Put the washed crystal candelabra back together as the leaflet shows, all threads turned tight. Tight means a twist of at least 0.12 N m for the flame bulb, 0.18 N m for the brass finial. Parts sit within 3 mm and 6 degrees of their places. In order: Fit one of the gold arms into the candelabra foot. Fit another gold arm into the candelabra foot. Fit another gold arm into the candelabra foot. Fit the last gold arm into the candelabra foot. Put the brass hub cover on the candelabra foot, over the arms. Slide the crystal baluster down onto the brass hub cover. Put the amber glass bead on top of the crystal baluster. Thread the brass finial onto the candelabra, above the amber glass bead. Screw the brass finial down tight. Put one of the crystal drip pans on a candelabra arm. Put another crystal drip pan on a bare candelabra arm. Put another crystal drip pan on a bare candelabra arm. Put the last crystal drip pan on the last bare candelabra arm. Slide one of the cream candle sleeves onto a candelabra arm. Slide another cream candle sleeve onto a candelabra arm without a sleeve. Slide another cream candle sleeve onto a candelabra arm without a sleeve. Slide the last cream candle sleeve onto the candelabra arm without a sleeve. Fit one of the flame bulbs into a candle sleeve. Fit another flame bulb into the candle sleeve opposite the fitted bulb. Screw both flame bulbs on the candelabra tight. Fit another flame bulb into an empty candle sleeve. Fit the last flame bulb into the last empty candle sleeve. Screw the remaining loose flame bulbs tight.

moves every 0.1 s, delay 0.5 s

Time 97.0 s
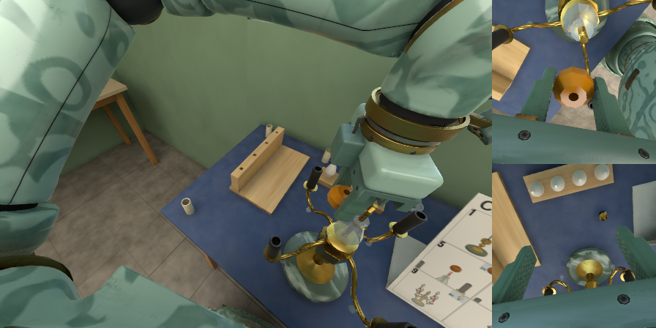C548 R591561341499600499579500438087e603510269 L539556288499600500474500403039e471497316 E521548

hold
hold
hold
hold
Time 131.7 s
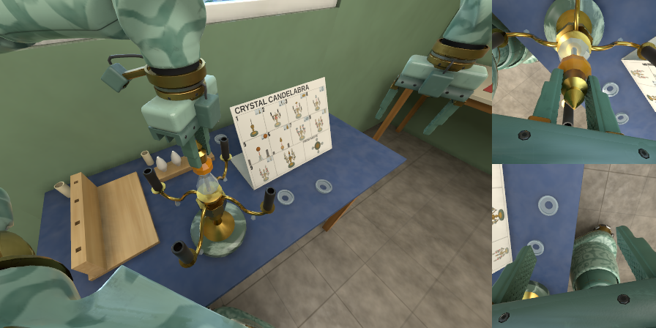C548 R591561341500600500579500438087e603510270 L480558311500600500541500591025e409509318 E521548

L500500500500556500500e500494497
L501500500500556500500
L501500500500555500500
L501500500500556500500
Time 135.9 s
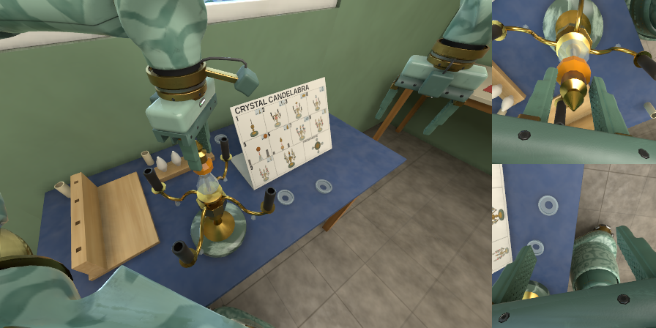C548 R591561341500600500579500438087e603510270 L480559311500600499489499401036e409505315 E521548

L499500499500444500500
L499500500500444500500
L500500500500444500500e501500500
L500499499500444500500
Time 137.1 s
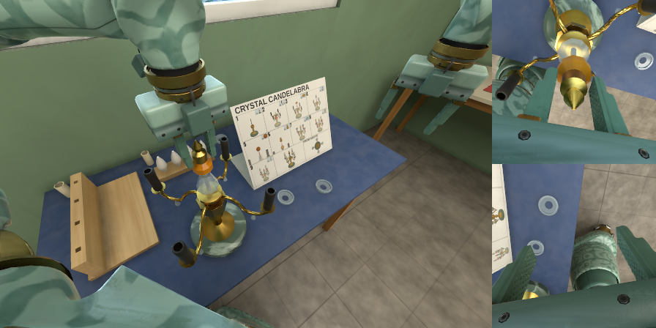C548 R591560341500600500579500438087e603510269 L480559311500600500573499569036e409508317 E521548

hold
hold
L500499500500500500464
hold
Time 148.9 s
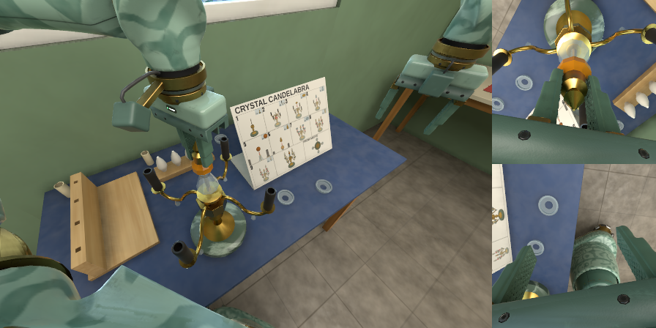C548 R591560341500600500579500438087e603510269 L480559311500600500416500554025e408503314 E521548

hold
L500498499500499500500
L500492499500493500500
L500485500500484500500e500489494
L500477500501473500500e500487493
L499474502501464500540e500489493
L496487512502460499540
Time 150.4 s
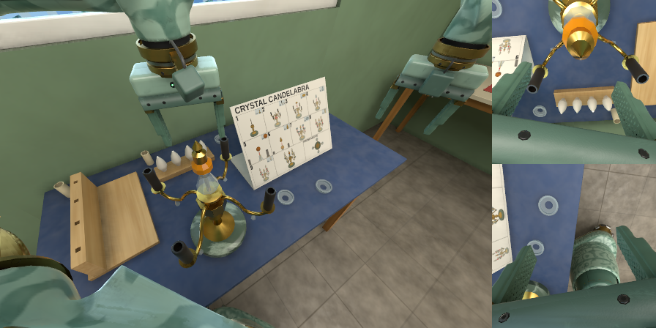C548 R591560341500600500579500438087e603510269 L477555322501600506405503469087e405502312 E521548

L486531540506460491500e491519500
L487530540506461489500
L487531540506460488500
L487530539506461488500
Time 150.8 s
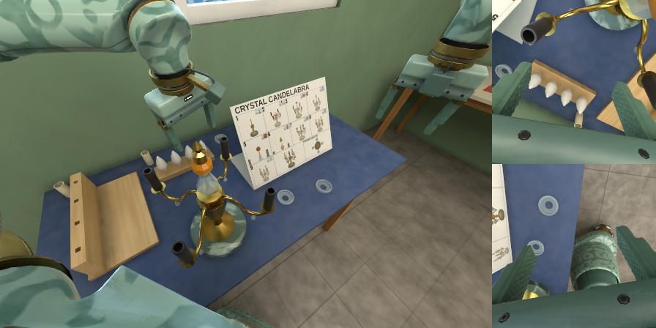C548 R591560341500600500579500438087e603510269 L471568338502599515440514421087e400511313 E521548

L487531540505461487500
L487530540505462486500
L487530539505462485500
L487530540505461484500
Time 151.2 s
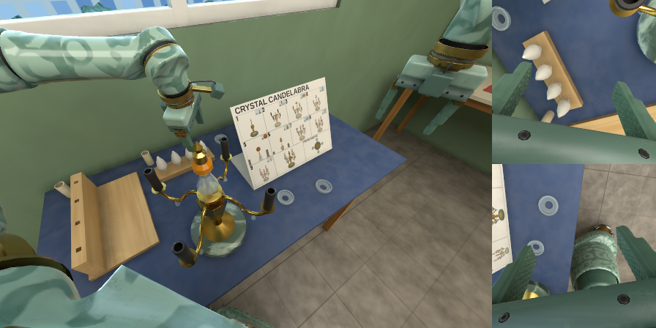C548 R591561341500600500579500438087e603510270 L465581355504597524495525403087e397520314 E521548

L488531540505462483500
L488531537505463482500e507519505
L489530532505465483500
L493526521504472486500
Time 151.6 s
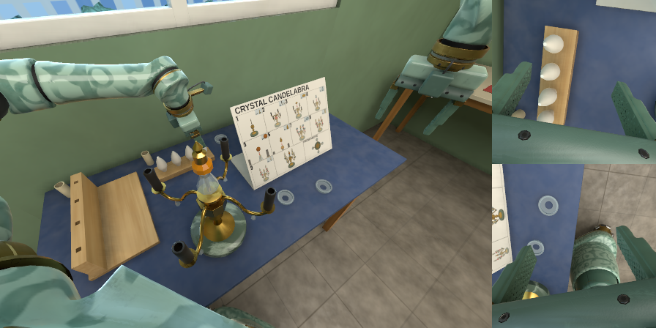C548 R591561341500600500579500438087e603510269 L460594372505594533552526419087e397529315 E521548

L497522510503481489500
L500512504503490494500
L500504500
hold
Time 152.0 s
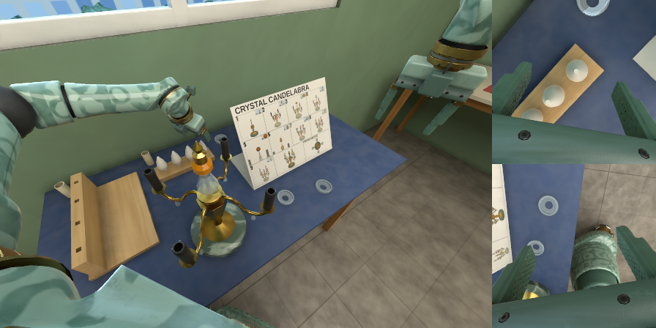C548 R591561341500600500579500438087e603511269 L454607388506590542592512462087e399538317 E521548

hold
hold
B503498500
B507494502
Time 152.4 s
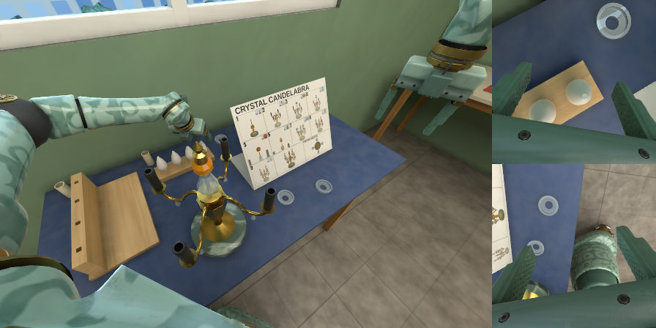C548 R591561341500600500579500438087e603511270 L453615392507588547599500485087e401544318 E521548

B512490503
B516486504
B519484505
B520483506
B520483506
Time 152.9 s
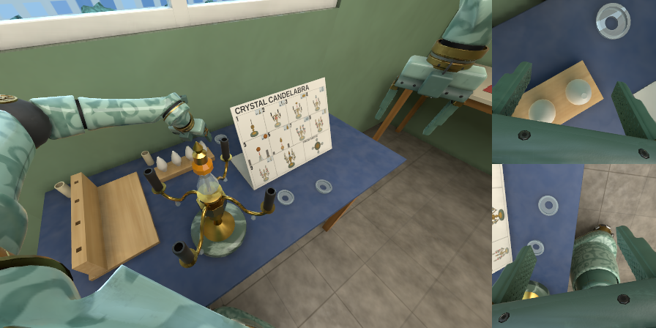C548 R592561341500600500579500438087e603511270 L453615392507588548599500485087e401544318 E521548

B519484506
B515487505
L500499500500500499500 B511490503
L499499499 B507494501
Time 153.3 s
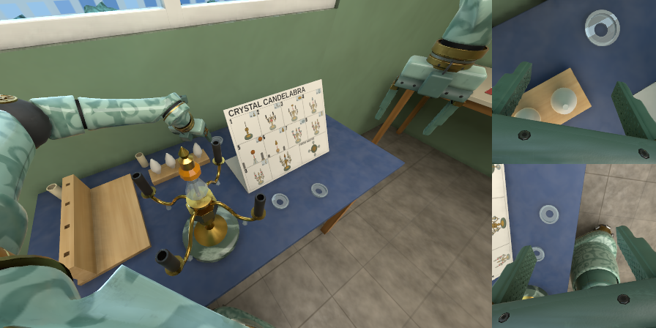C548 R591561341500600500579500438087e603511270 L453615392507588548599501485087e401544318 E521548

hold
hold
hold
hold
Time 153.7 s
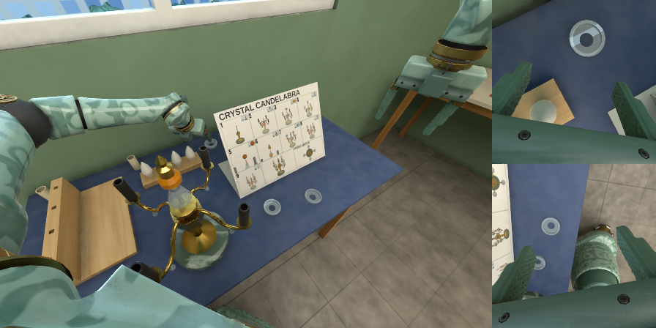C548 R591561341500600500579500438087e602511269 L452615392507588548599501485087e400544317 E521548

hold
R495509499500499500500 L504505509
R490519498500498500500 L507511520
R484532498500497500500 L512520532
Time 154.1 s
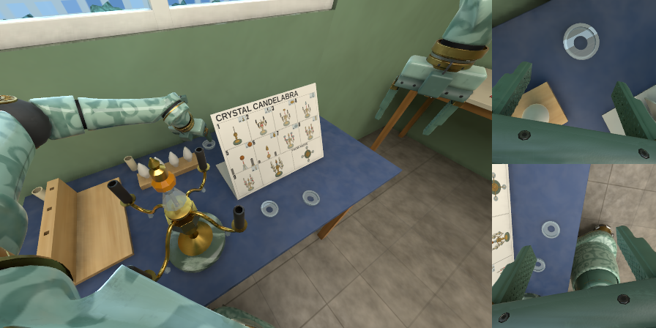C548 R591561341500600500579500438087e603511270 L453615392507588548599500485087e401544317 E521548

R480541498500496500500 L514525537
R477546498500495500500 L512525528
R475547497500494500500 L506522515
R475546496500495500500 L501514505
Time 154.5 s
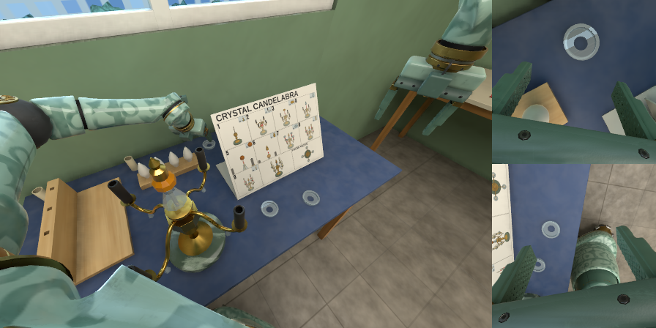C548 R591562341500600500579500439087e603511270 L453616394507588548599500485087e402544318 E521548

R475546496501495500500 L500507502
R476547497501495501500
R476547497500495501500
R476548497500495500500
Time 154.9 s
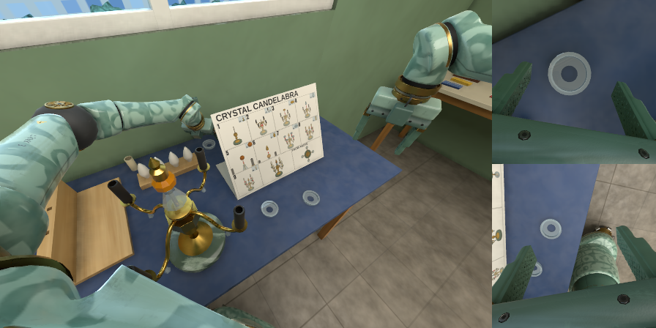C548 R583578340500600500582499443087e604519271 L458625406507588547599500485087e416551324 E521548

R476547498501495500500
R477547497501495500500
R479545497500495500500
R487535498500496500500
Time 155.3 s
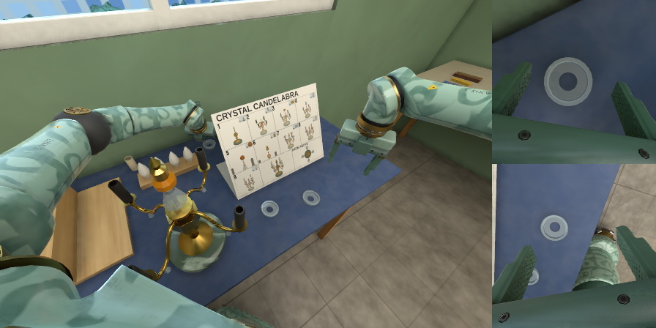C548 R573598339500600500586500449087e603530274 L458629408507588548599500485087e420554325 E521548

R493525499501497500500
R498514500
R500506500
hold
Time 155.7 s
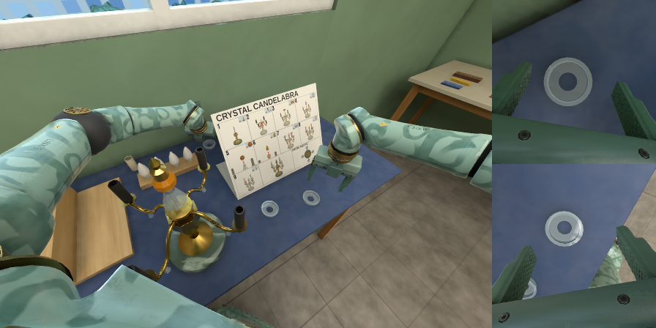C548 R562619338500600500590500456087e597542278 L458629408507588548599500485087e420554325 E521548

hold
hold
hold
hold
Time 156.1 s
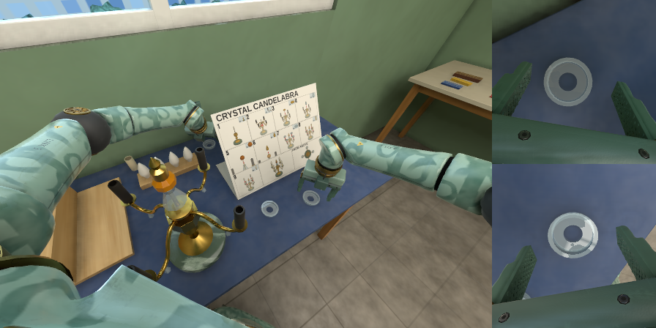C548 R559630338500600500592500460087e593549279 L458629408507588548599500485087e420554325 E521548

R501499499
hold
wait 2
R499507499
R498514499
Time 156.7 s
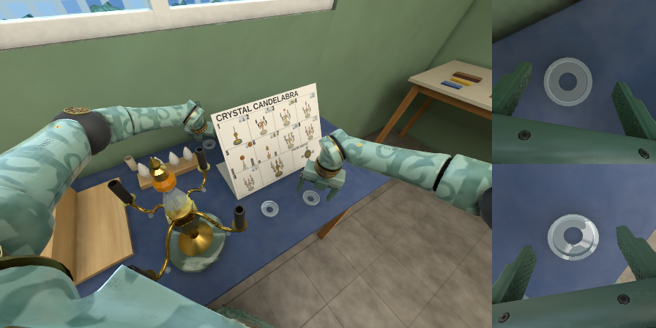C548 R559631338500600500592500460087e593549279 L458629408507588548599500485087e420554325 E521548

R498516499
R499514499
R499509499500499500500
R500503500
hold
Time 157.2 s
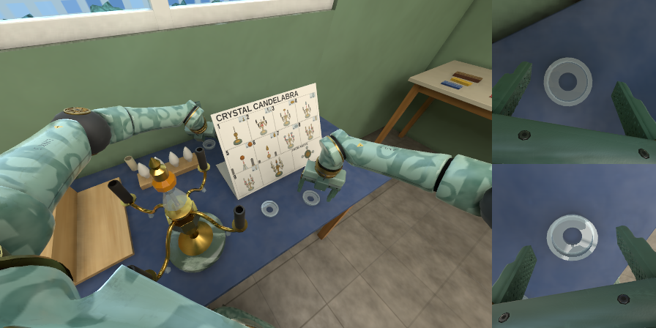C548 R559632338500600500592500460087e593550279 L458629408507588548599500485087e420554325 E521548

hold
R500499499500500500460
R500499499500500500460
R500499499500500500460
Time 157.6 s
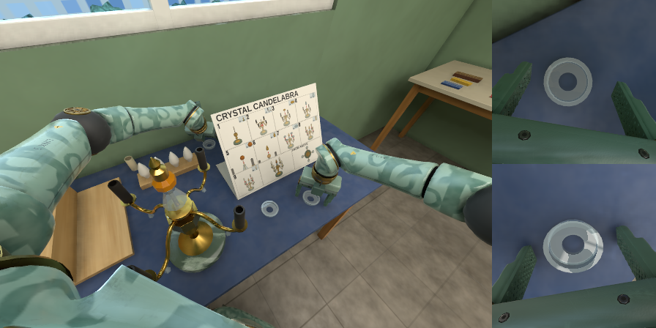C548 R558638337500600500592500460087e591553279 L458629408507588548599500485087e420554325 E521548

R500500500500500500460
R500500500500500500490
R499499499500500500490
R500499499500500500490
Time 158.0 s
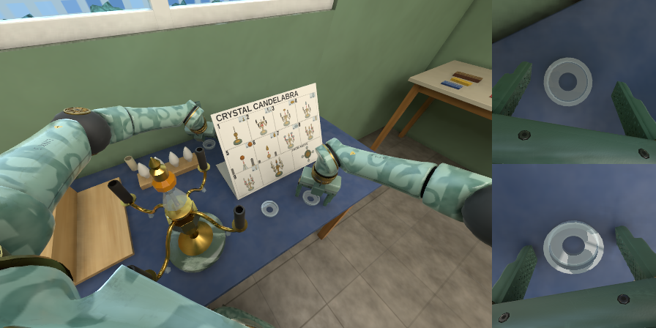C548 R558638338500600500592500461069e591553279 L458629408507588548599500485087e420554325 E521548

hold
R500498500
R499488500
R499476499500499500500
R497461497500495500500 L500499499
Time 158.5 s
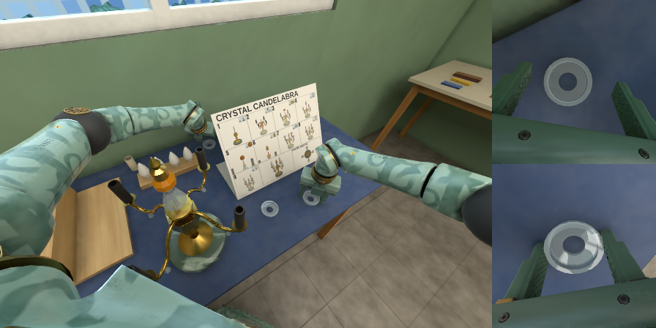C548 R558638337500600500592500461057e591553279 L458629408507588548599500485087e420554325 E521548

R492452495500490500500e511472499
R484447491500487500500
R475450485499487500500
R467456481499487500500
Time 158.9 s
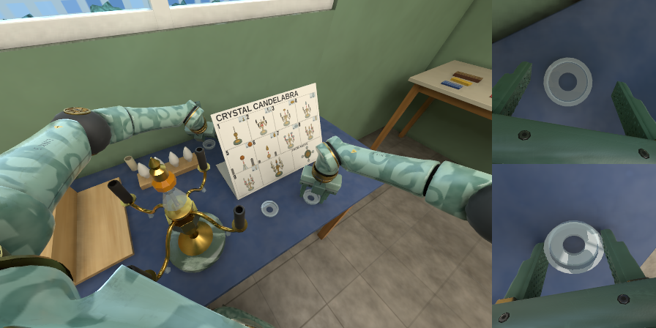C548 R558635338500600500592500461057e591552279 L458629408507588548599500485087e420554325 E521548

R462462478499487500500
R458465476500487500500
R457467475500488500500
R456467475499488500500
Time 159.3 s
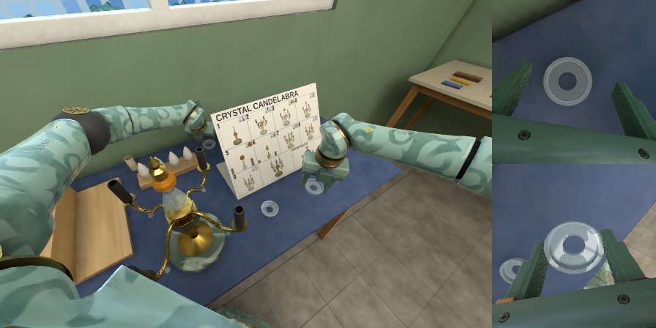C548 R553615335500600501597500474057e596541279 L458629408507588548599500485087e419554325 E521548

R457467476499488500500
R457467476499488500500
R457468476500488501500
R458468475500488501500
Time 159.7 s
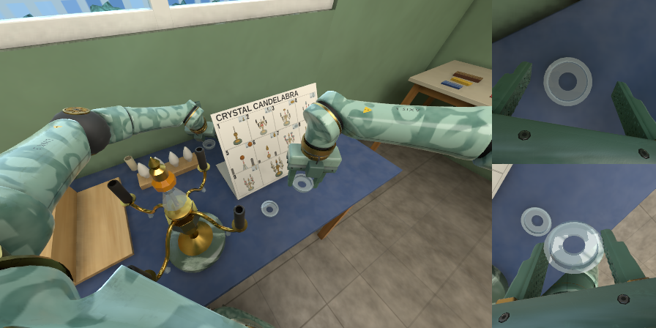C548 R538599326500600501600500492057e593529280 L458629408507588548599500485087e419554325 E521548

R458468475500488500500
R458468476499488500500e469484503
R460471477499488500500
R470485483500490500500
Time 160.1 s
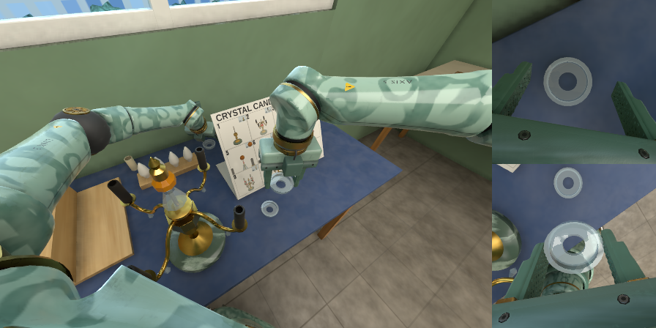C548 R520586316500600500600500509057e585520282 L458629408507588548599500485087e420554325 E521548

R482501489500492500500
R491506495500495501500
R497503498
R499501499
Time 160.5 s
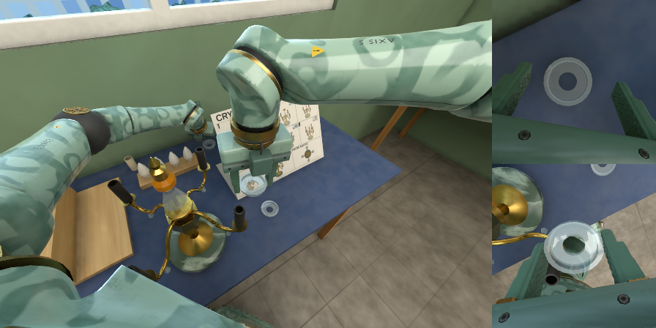C548 R502572306500600500596500527057e573512284 L458629408507588548599500485087e420554325 E521548

hold
hold
hold
hold
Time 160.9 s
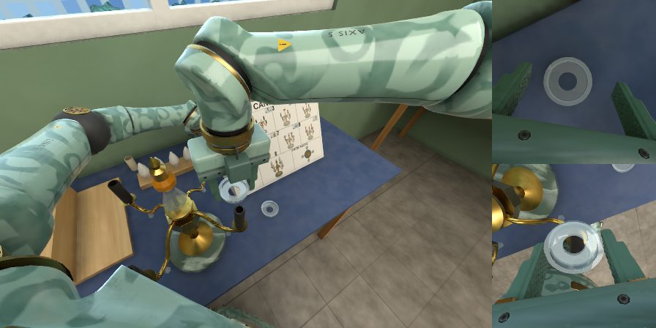C548 R495572302500600500593500536057e566511284 L458629408507588548599500485087e420554325 E521548

R502500493
R504501487
R506502483
R507502482
R505502487
R502503493
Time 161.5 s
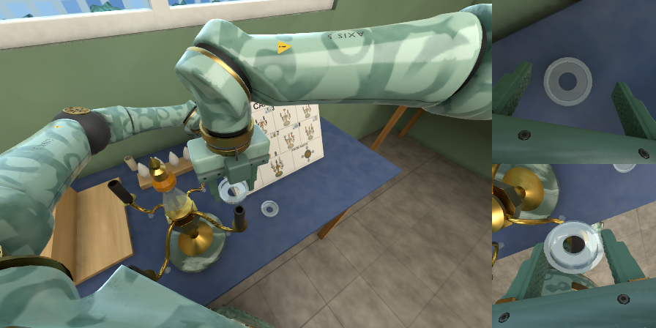C548 R495572301500600500593500536057e566511284 L458629408507588548599500485087e420554325 E521548

R500502497
R500500498
hold
hold
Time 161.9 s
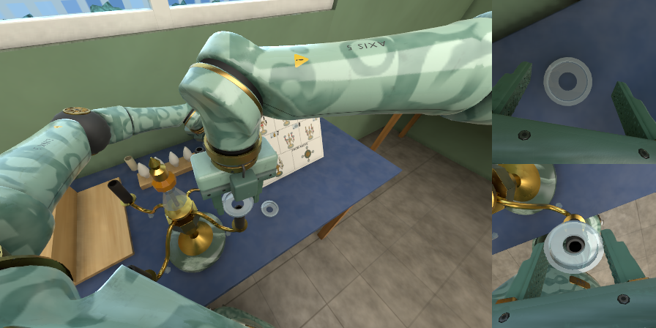C548 R498573295500600500593500536057e569511284 L458629408507588548599500485087e420554325 E521548

R500502500
R500505500
R500506500
R500505499
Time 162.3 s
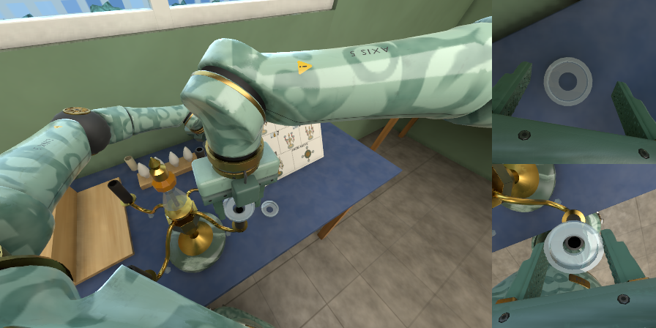C548 R498574294500600500593500536057e570512284 L458629408507588548599500485087e420554325 E521548

hold
hold
hold
R500507500 L499507500
